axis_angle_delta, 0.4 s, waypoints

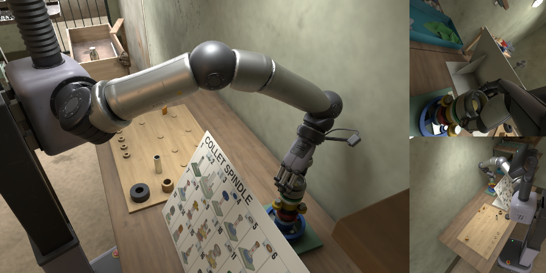R 412 -466 191, 0 0 -100, -99 -13 0, 51, tips 13 8 104, 18 72 105, 3 71 105, -11 65 102. Base. Camera -54 -717 730, 48 62 -62, 79 -62 -1

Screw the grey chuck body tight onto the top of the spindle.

position: 0.0 0.1 0.0; rotation: 0.01 0.00 1.00 32.2; gripper: 6.3; thumb: -0.1 -0.8 0.0; index: 0.0 0.8 0.0; middle: 0.0 0.7 0.0; ring: 0.0 1.2 0.0
base: 0.0 0.0 0.0
